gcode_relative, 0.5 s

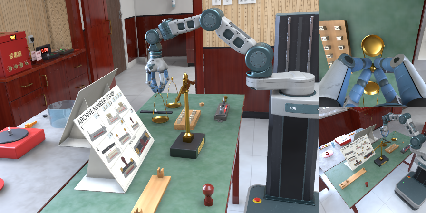R 85 -647 936, 0 0 -100, -68 -74 0, 13, tips 0 -16 157, 16 0 158, 0 16 158, -17 0 157. Base. Camera 1637 -58 1413, -88 -34 -33, -33 94 -7

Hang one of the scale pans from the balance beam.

G91 G1 X0.0 Y0.0 Z0.0 A0.0 B0.0 C0.0 S0.0
M100 (thumb) 0.0 5.1 -3.8
M100 (index) -10.4 0.0 -6.7
M100 (middle) 0.0 -10.2 -6.7
M100 (ring) 9.0 0.0 -6.1
